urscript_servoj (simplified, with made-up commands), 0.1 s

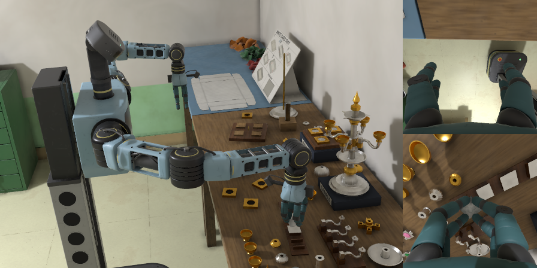R joints 94 47 -99 59 -85 86 138, 583 -379 87, 0 0 -100, 58 82 0, 2, tips 19 -7 131, 19 11 131, -19 12 131, -19 -10 131. L joints 45 112 -46 115 104 -84 99, 331 478 145, 0 0 -100, 0 -100 0, 112, tips 19 66 131, 19 -66 131, -19 -66 131, -19 66 131. Torso joints 588. Base. Camera 216 -1510 967, 9 89 -45, 99 -13 -6
right: servoj([1.6378, 0.8135, -1.7231, 1.0350, -1.4815, 1.5043, 2.4002])
right: rq_move(251)
right: set_thumb([0.019, -0.007, 0.131])
right: set_index([0.019, 0.011, 0.131])
right: set_middle([-0.019, 0.012, 0.131])
right: set_ring([-0.019, -0.010, 0.131])
left: servoj([0.7882, 1.9532, -0.8071, 2.0131, 1.8205, -1.4746, 1.7252])
left: rq_move(0)
left: set_thumb([0.019, 0.066, 0.131])
left: set_index([0.019, -0.066, 0.131])
left: set_middle([-0.019, -0.066, 0.131])
left: set_ring([-0.019, 0.066, 0.131])
set_torso([0.588])
set_base([0.000, 0.000, 0.0000])

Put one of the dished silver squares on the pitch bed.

right: servoj([1.6942, 0.8099, -1.7314, 1.1727, -1.4677, 1.5458, 2.0245])
right: rq_move(255)
right: set_thumb([0.019, 0.000, 0.128])
right: set_index([0.019, 0.002, 0.127])
right: set_middle([-0.019, 0.002, 0.127])
right: set_ring([-0.019, -0.001, 0.127])
left: servoj([0.7870, 1.9521, -0.8099, 2.0136, 1.8184, -1.4706, 1.7259])
set_torso([0.590])
